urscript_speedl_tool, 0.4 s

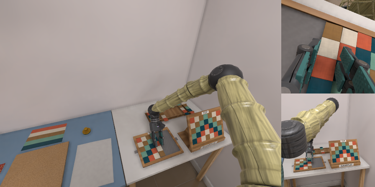R 126 760 500, 13 79 -60, -94 -9 -32, 37. Base. Camera 802, 0 56 83, 100 0 0

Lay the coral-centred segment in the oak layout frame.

speedl(in_tool([0.000, 0.001, 0.007, 0.00, 0.06, 0.00]), a=5)
rq_move(136)
set_base([0.000, 0.000, 0.000])
